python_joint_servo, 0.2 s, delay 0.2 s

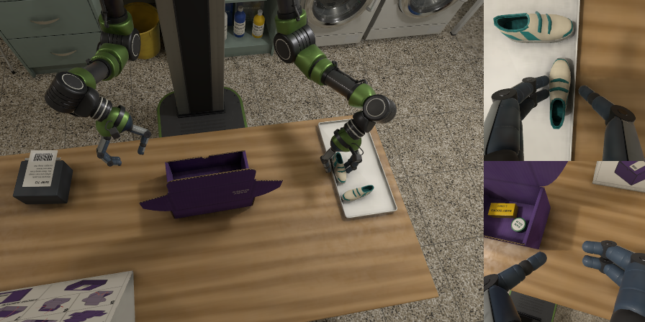R joints 18 3 120 56 -110 67, 532 -227 134, 57 17 -81, 31 -95 2, 48, tips 0 -33 129, 12 32 130, -12 32 131. L joints 29 20 83 45 -106 63, 598 391 26, 34 -1 -94, -4 -100 0, 45, tips 0 31 146, 12 -31 146, -12 -30 146. Torso joints 653. Base. Camera 973 -38 1010, -41 12 -91, 16 98 6
right.servo_j([0.313, 0.044, 2.101, 0.973, -1.923, 1.165])
right.gripper.move(0.048)
right.move_thumb(0.000, -0.033, 0.129)
right.move_index(0.012, 0.032, 0.130)
right.move_middle(-0.012, 0.032, 0.131)
left.servo_j([0.503, 0.347, 1.455, 0.789, -1.846, 1.104])
left.gripper.move(0.045)
left.move_thumb(0.000, 0.031, 0.146)
left.move_index(0.012, -0.031, 0.146)
left.move_middle(-0.012, -0.030, 0.146)
torso.move(0.653)
base.move(0.000, 0.000, 0.000)

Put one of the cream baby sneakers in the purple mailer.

right.move_thumb(0.000, -0.032, 0.129)
right.move_middle(-0.012, 0.032, 0.130)
left.gripper.move(0.031)
left.move_thumb(0.000, 0.023, 0.146)
left.move_index(0.012, -0.023, 0.146)
left.move_middle(-0.012, -0.024, 0.146)
